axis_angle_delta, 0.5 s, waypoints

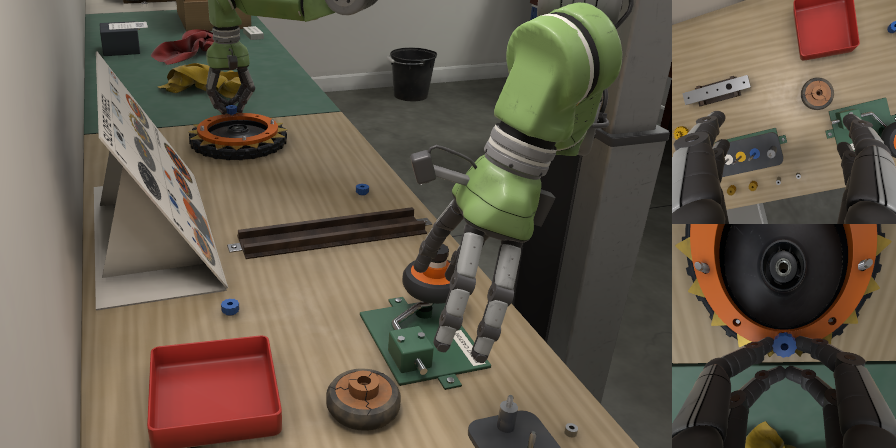R 459 -540 874, 0 0 -100, 100 2 0, 20, tips 18 -17 147, 18 19 146, -18 8 143, -18 -5 143. L 399 527 1030, 32 -1 -95, -26 -96 -8, 126, tips 18 74 147, 18 -74 147, -18 -74 147, -18 74 147. Base. Camera 677 1061 1438, -25 -84 -48, -96 28 1

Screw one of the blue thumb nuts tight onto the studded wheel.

right position: -1.4 0.8 0.0; rotation: 0.00 0.00 -1.00 57.7; gripper: 0.5; thumb: 0.0 0.5 -0.2; index: -0.1 -0.7 -0.2; middle: 0.0 -0.1 0.0; ring: 0.0 0.1 0.0
left position: 0.0 0.0 0.0
base: 0.0 0.0 0.0
